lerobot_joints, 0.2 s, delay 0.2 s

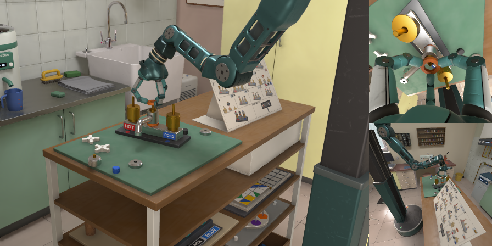R joints 4 29 82 28 -82 136, 583 13 131, 0 -1 -100, -74 -68 1, 34, tips 0 -26 136, 22 12 136, -22 12 135. Torso joints 833. Base. Camera -417 900 568, 65 -68 -35, -71 -70 4
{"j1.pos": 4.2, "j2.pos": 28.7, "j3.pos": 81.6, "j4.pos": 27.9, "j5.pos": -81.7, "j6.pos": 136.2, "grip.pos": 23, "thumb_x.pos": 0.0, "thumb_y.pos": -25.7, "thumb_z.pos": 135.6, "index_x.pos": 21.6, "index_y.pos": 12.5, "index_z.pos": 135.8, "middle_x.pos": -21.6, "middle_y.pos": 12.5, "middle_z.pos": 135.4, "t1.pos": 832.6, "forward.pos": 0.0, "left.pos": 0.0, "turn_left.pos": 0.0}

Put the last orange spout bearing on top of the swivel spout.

{"j1.pos": 4.2, "j2.pos": 27.9, "j3.pos": 78.2, "j4.pos": 28.5, "j5.pos": -78.0, "j6.pos": 134.1, "grip.pos": 13, "thumb_x.pos": 0.0, "thumb_y.pos": -17.7, "thumb_z.pos": 131.4, "index_x.pos": 9.9, "index_y.pos": 5.2, "index_z.pos": 128.7, "middle_x.pos": -9.5, "middle_y.pos": 6.0, "middle_z.pos": 128.6, "t1.pos": 832.6, "forward.pos": 0.0, "left.pos": 0.0, "turn_left.pos": 0.0}
